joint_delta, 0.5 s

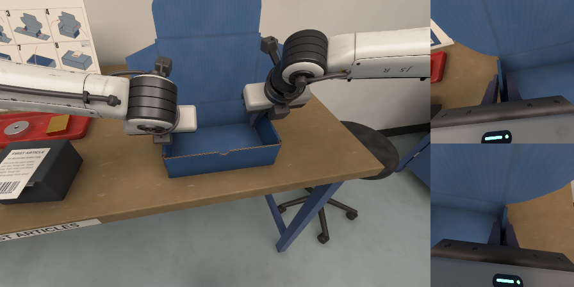R joints 110 41 -110 109 -107 67 -110, 557 -167 28, 50 1 -86, 6 -100 3, 9. L joints 106 22 -107 111 59 -81 96, 541 77 27, 64 10 -76, 6 -99 -9, 21. Torso joints 203. Base. Head -6 46. Camera 150 -9 374, 69 -7 -72, -10 -99 0

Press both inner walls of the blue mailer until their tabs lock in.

R500482491495490519510491 L497480437579339447623499 T501 E499500
